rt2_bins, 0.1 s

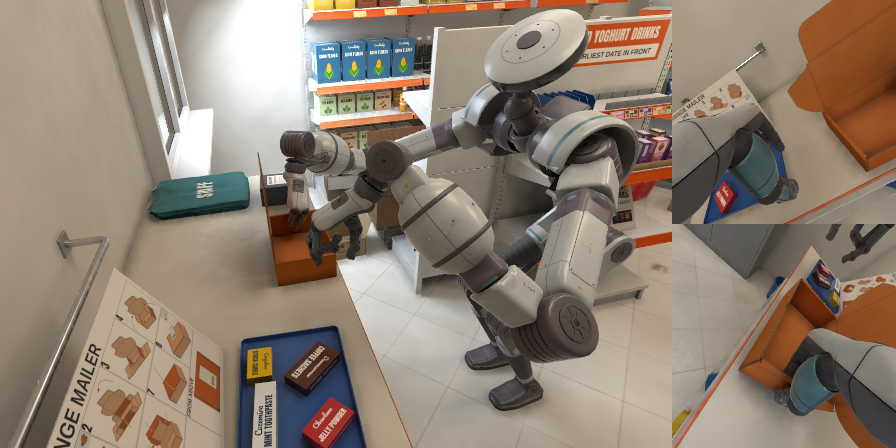R 815 -120 837, 22 -23 -95, 11 97 -21, 0, tips 22 44 153, 25 68 152, 9 56 76. L 765 252 965, 0 -1 -100, -100 -2 0, 34, tips 22 -20 153, 21 -95 155, 9 -54 93. Base. Camera 915 1000 1509, -18 -84 -52, -97 23 -3

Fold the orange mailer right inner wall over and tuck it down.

0 128 128 128 128 128 128 255 128 128 128 128 128 128 128 128 128 128 128 128 128 128 128 182 128 128 128 128 128 128 128 128 128 128 128 128
